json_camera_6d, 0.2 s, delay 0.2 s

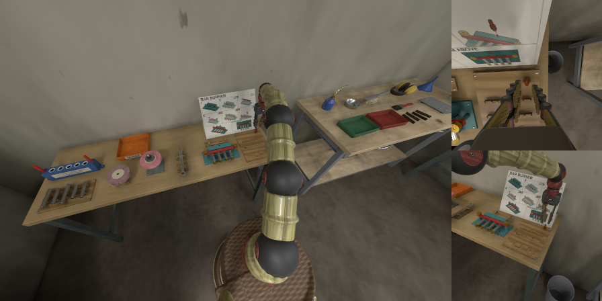R 238 -191 1117, 0 62 79, 96 -21 17, 24. Camera 841, 0 -62 -78
{"arm": {"position": [0.238, -0.191, 1.117], "rotation": [-0.277, -0.756, 0.593, 0.961, -0.215, 0.175], "gripper": 0.024}}

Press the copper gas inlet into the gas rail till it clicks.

{"arm": {"position": [0.238, -0.190, 1.120], "rotation": [-0.277, -0.760, 0.588, 0.961, -0.218, 0.170], "gripper": 0.024}}
